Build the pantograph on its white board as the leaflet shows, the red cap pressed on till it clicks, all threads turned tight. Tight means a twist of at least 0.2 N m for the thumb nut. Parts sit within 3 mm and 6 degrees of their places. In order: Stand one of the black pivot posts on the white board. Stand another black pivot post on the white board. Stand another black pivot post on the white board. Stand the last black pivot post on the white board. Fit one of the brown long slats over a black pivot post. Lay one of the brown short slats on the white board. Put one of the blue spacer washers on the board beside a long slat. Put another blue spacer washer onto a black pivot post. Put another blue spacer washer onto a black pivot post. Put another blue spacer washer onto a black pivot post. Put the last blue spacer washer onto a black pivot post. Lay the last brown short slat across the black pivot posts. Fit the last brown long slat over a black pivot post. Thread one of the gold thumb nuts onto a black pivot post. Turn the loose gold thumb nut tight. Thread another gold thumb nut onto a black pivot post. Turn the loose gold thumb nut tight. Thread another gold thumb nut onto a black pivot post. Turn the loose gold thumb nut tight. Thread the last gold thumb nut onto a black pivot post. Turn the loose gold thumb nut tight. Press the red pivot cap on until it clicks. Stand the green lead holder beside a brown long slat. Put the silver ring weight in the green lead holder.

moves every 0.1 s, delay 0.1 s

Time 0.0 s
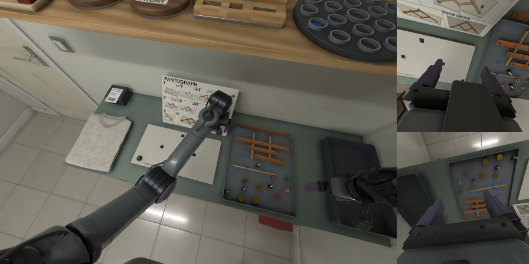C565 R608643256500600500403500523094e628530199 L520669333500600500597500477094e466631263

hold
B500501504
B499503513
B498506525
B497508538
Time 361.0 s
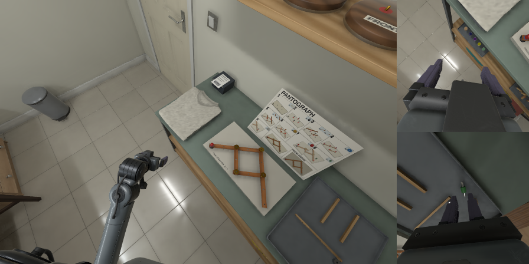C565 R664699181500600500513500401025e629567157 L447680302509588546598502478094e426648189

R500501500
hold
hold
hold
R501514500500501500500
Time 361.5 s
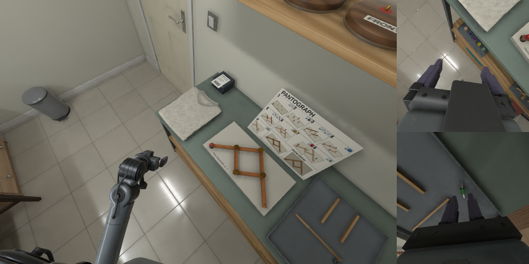C565 R664700181500600500514500401025e629567158 L447680302509588546598502478094e426648189

R501527500500502500500e512510528
R500528501e512512532
R499524500
R500517499
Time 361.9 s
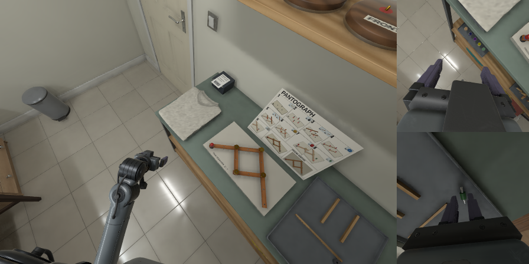C565 R665709181499600500513500401025e633571167 L447680302509588546598502478094e426648189

R500511499
R500506500
hold
R500500500
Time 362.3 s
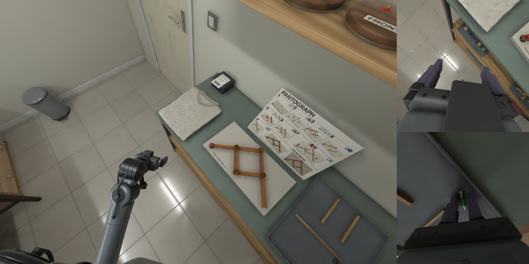C565 R665714181500600500513500401025e634575173 L447680302509588546598502478094e426648189

hold
hold
R500500500500500500475
hold
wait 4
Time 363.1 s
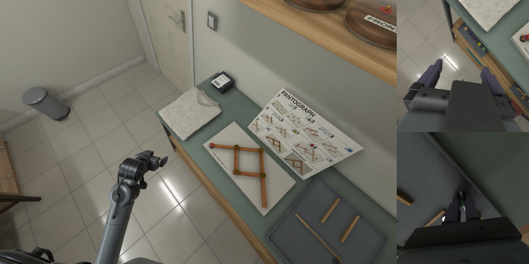C565 R665714181500600500513500401015e634575173 L447680302509588546598502478094e426648189

hold
hold
R500491500
R498481501500502500500e498483485
R489477505500508500500e496479482
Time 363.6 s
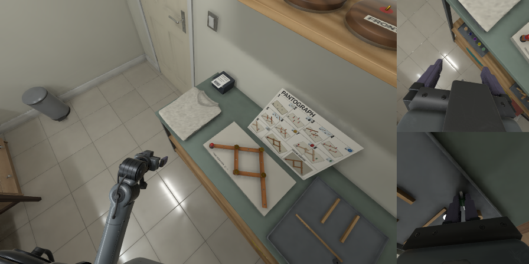C565 R664712181500600500512500401015e634574171 L447679302509588546598502478094e426648189

R478480511500513500500e495481482 Le499499500
R465488518500515500500
R458496520500516500500
R458504521500517500500
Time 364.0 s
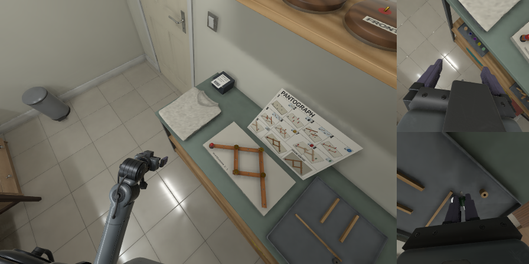C565 R653705186501600500492500400015e632566164 L447680302509588546598502478094e426648189

R462509519500516501500
R472514514500515501500
R483517508500513500500
R492514503500509500500
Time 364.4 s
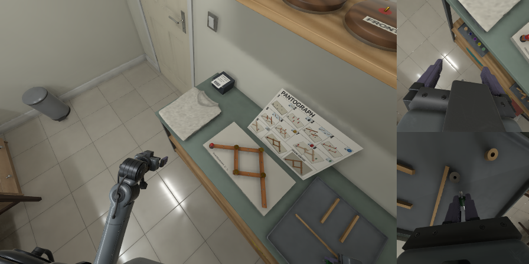C565 R638710194500600500469500405015e633569166 L447680302509588546598502478094e426648189

R498509501500505500500
R500507500
R500507500
R500505500
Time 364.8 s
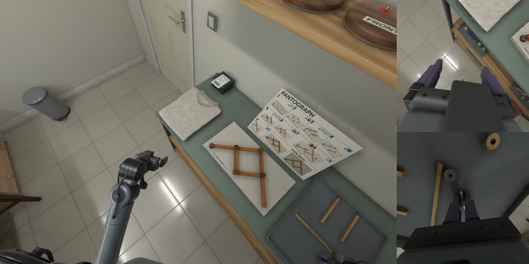C565 R637714194500600500463500407015e634572171 L447680302509588546598502478094e426648189

R500502500500500500512
hold
hold
hold
hold
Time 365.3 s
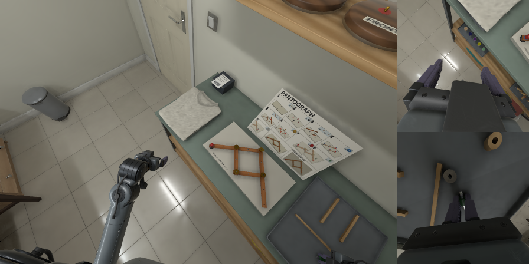C565 R637715194500600500462500407015e634573172 L447680302509588546598502478094e426648189

hold
hold
hold
R500500500503500507500
R499499500506500514500
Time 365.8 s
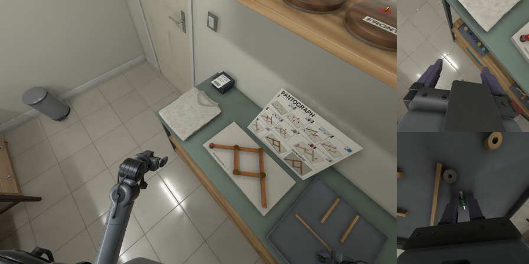C565 R637715194499600501463500407027e634573172 L447680302509588546598502478094e426648189

R500497499506500516500
R500498500506500515500
R499498501507500515500
R500498500507500516500
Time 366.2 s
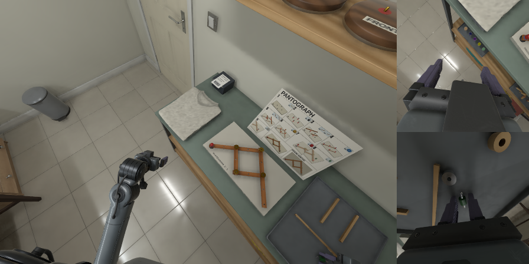C565 R637714194475596510463500407027e634574172 L447680302509588546598502478094e426648189

R501498500507500516500
R500498501507500516500
R499498500506500516500
R500499500506500515500e498525510
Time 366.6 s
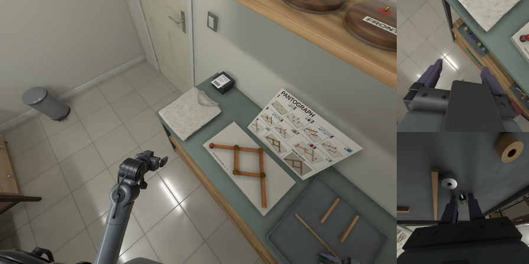C565 R637713194453586519462500407027e635579177 L447680302509588546598502478094e426648189

R500499501506500514500
R500499500506500514500
R499498500504500510500
R498499497
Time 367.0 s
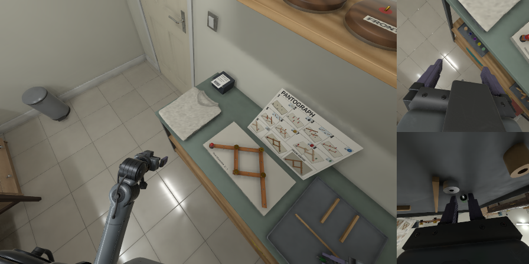C565 R637713194436572526463500407027e633591181 L447680302509588546598502478094e426648189

R500500500501501501500
hold
R500500500500500500473
hold
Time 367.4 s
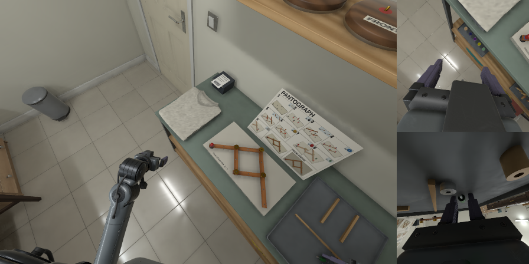C565 R637713194434571527462500407027e632595179 L447680302509588546598502478094e426648189

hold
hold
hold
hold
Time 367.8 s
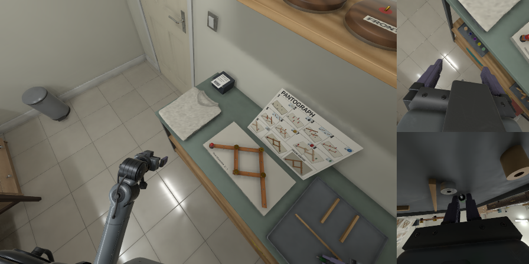C565 R637712194435571527462500407015e632594180 L447680302509588546598502478094e426648189

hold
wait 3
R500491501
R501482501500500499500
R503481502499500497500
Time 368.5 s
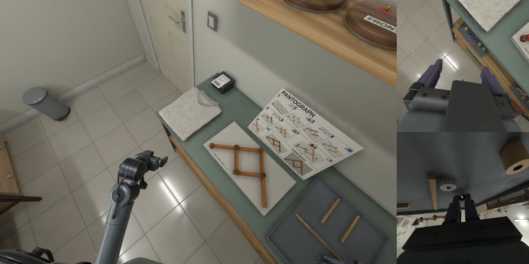C565 R637710194435571527462500407015e632592180 L447680302509588546598502478094e426648189

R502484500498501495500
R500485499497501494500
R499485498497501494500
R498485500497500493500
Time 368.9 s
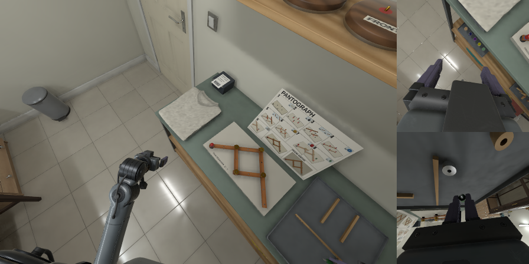C565 R637702194441577525461500408015e635578176 L447680302509588546598502478094e426648189

R490483509495501490500
R480480519493502486500
R473485526492501484500
R470493529492501484500
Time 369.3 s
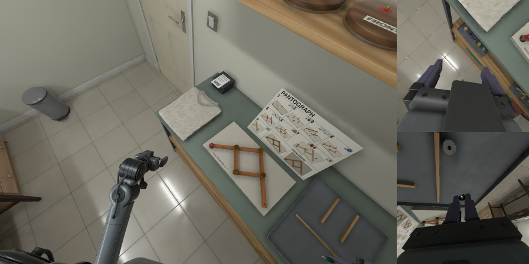C565 R631695200457588520459500409015e632565165 L447680302509588546598502478094e426648189

R468499531492502483500
R468501530492502483500
R468501530492502484500
R469501530492502483500
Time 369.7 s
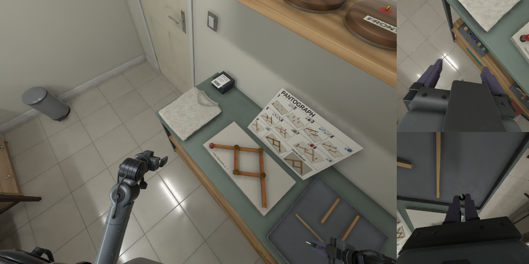C565 R617694213481598509457500410015e631563163 L447680302509588546598502478094e426648189

R469501530491502483500
R468501530491502483500
R468501530491502483500
R469500529491502484500e496547580
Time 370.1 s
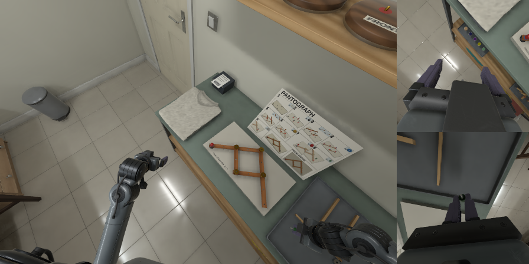C565 R603694226506600496454500411015e636575180 L447680302509588546598502478094e426648189

R473500526492502486500e486541582
R478500523493501487500e480531577
R477500519493501489500e473513582
R477500519493502489500e463492593
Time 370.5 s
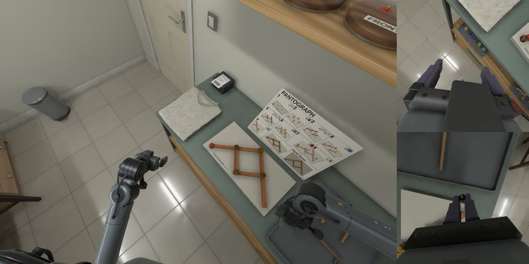C565 R591694237526596486452500412015e631592212 L447680302508588546598502478094e426648189

R479498522493502487500e451484593
R479498523492502487500e439486583
R476499522491502486500e430489572
R476499522491502485500e423492560
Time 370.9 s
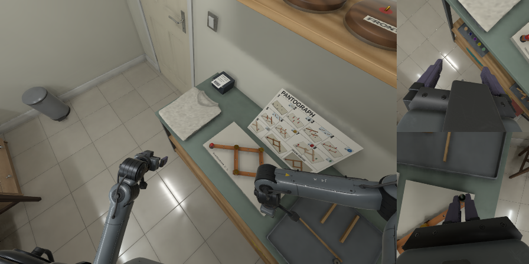C565 R581693246542587475450500413015e610588251 L447680302508588546598502478094e425648189

R479499519491502486500e426496544
R483500515492502488500e436499529
R489501509495501491500e455502516
R494501505497500495500e475504507
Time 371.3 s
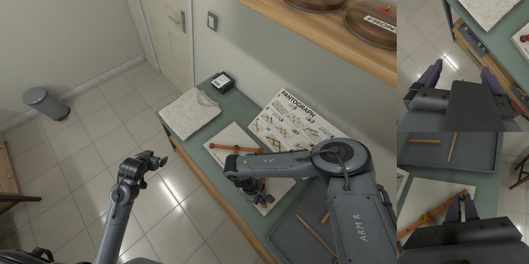C565 R573693254558573464448500415015e579586271 L447680302508588546598502478094e425648189

R498501502e489502503
hold
R501500500500500500500
hold
R500500500
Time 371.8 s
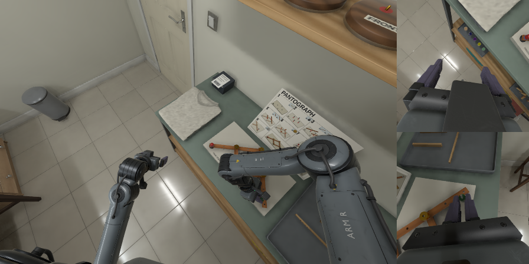C565 R572693255560571463448500415015e572586273 L447679302509588546598502478094e426648189

hold
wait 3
Re495497502
hold
hold
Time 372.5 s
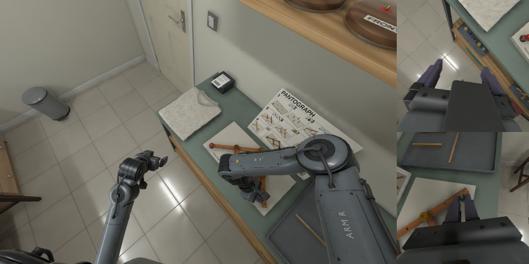C565 R572693255560571463448500415015e571586273 L447680302509588546598502478094e426648189

hold
R508504495e499497501
R515508490e500496501
R518509488e505500499
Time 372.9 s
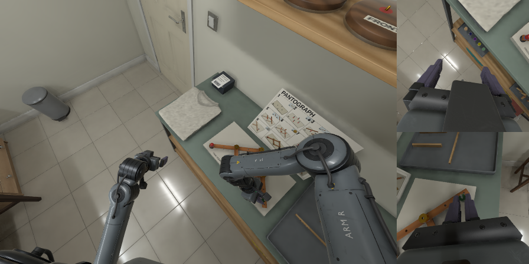C565 R574695254560571463448500415015e571585273 L447680302509588546598502478094e426648189

R516508489
R510508494
R504507498
R500506500
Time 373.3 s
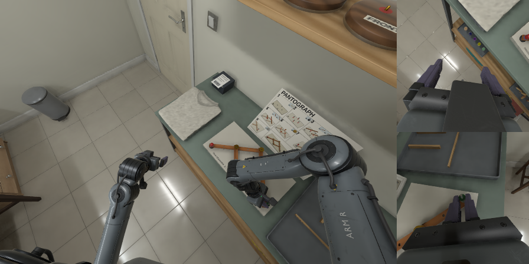C565 R580698250560571463448500415015e574586273 L447680302509588546598502478094e426648189

R499506501
R499508500
R500510500
R500510500
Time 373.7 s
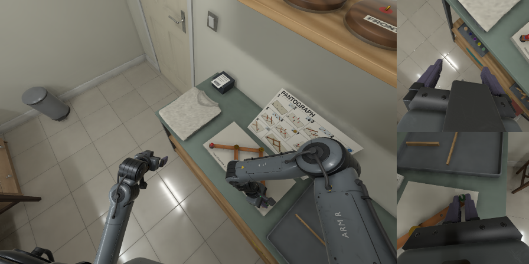C565 R579702250560571463448500415015e573588272 L447680302509588546598502478094e426648189

R500508500
hold
R500501500e501503499
Re502502499
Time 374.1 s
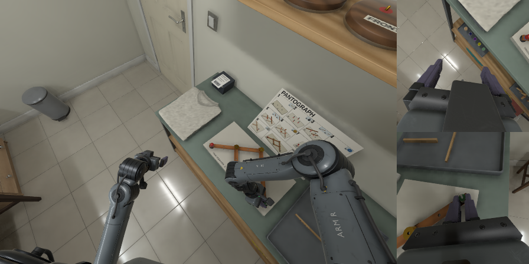C565 R579704250560571463448500415015e572591272 L447680302509588546598502478094e426648189

hold
R500500500500500500510
hold
hold
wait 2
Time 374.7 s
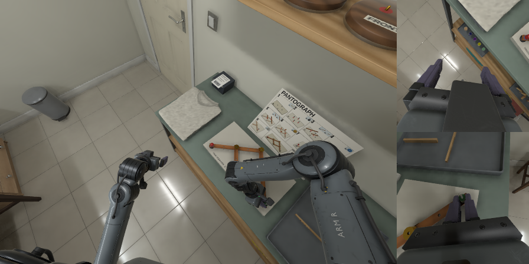C565 R580704250560571463448500415015e572592272 L447680302509588546598502478094e426648189

hold
hold
hold
R500490500
R501478499501499500500
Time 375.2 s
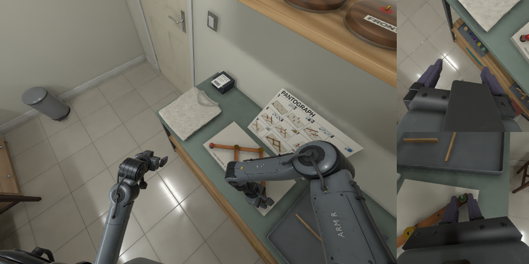C565 R579704250560571463448500415025e572592272 L447680302509588546598502478094e426648189

R505469498502494504500
R511466494503487507500
R524474484504484509500e539469489
R534486475504485509508e559485474
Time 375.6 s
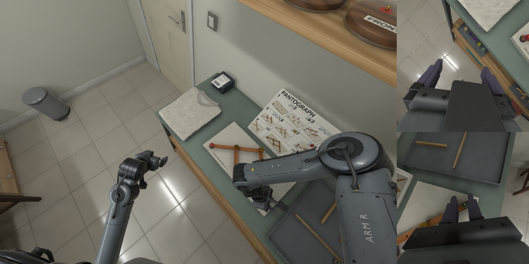C565 R583691248559576474460500408025e580579272 L447680302509588546598502478094e426648189

R538495470503485509500e569500459
R537500471502485509500e571504446
R532501474502487508500e564502439
R528501478502489507500e557499432
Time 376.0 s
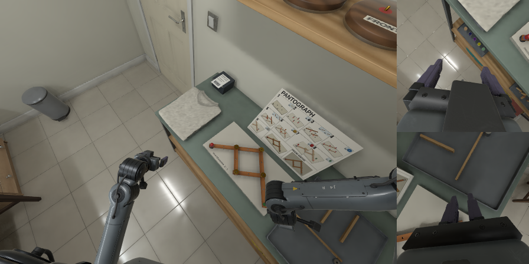C565 R599689236552585490481500402027e609576255 L447680302509588546598502478094e426648189

R526501480501490507500e551495422
R524501481500491506500e542496415
R522500482500491505500e532497409
R520501483501491505500e520497402
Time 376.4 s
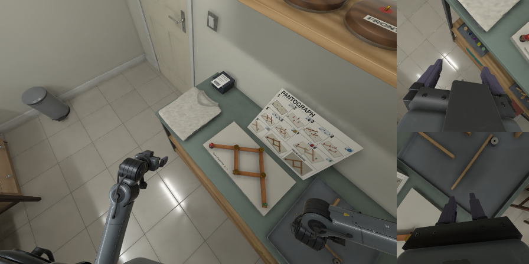C565 R610689227544590498496499400033e631575222 L447680302509588546598502478094e426648189

R519501483501491506500e508499397
R520501482500491506500e494503396
R521501482500491506500e483503405
R523501480499491506500e480497425
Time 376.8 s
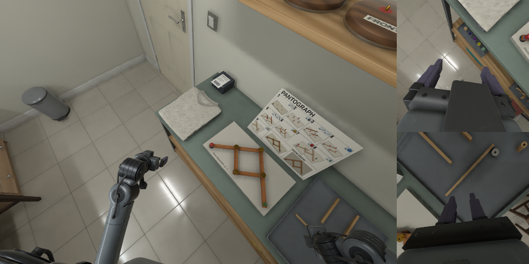C565 R619689219536593503509500400033e635575179 L447680302509588546598502478094e426648189

R527501478499489507500e479488444
R533500473499486508500e481478455
R539500468498484509500
R540500467498483510500
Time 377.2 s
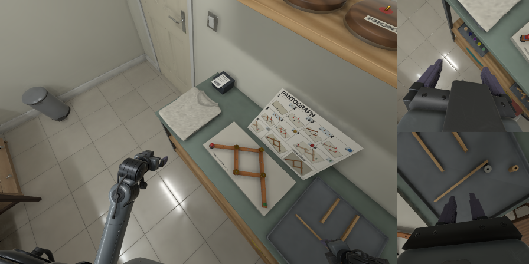C565 R632690208524597506527499404033e627570152 L447680302509588546598502478094e426648189

R537504468497484510500
R533509469496484509500
R526515476495484508500
R516520485495486508500e513508521
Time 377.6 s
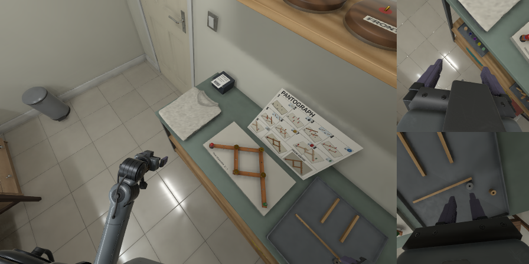C565 R648693194509600505550500413033e623565147 L447680302509588546598502478094e426648189

R507520493496489506500e512510520
R502513497497493503500
R500507498498496502500
R500503499
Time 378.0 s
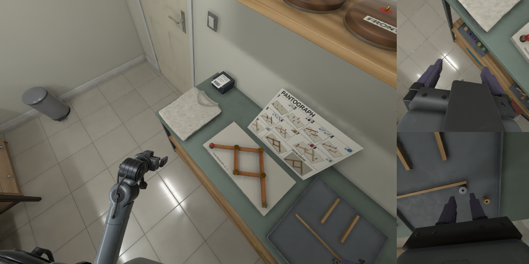C565 R651700191500600500562500421033e628568155 L447680302509588546598502478094e426648189

hold
hold
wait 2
R500507500
R500515500e508502516
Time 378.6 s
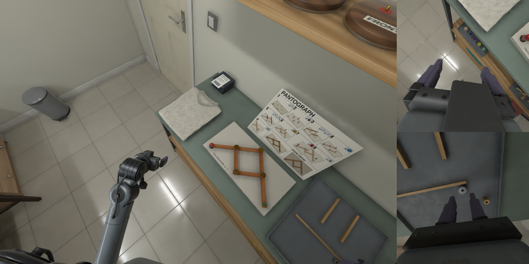C565 R651700191500600500562500422033e629568156 L447680302509588546598502478094e426648189

R500517501e509501520
R500517500e508503520
R500518500e508506521
R500519500e507508521
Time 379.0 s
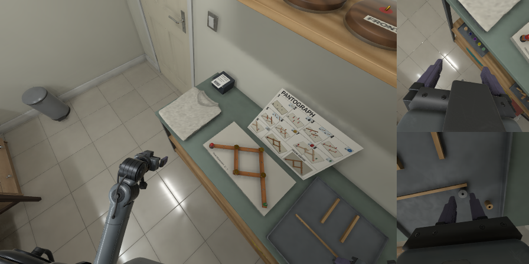C565 R651707191500600500562500422033e632570164 L447680302509588546598502478094e426648189

R500516500e504508516
R500510500e503506510
R500505500e501503505
R500503500e501501503
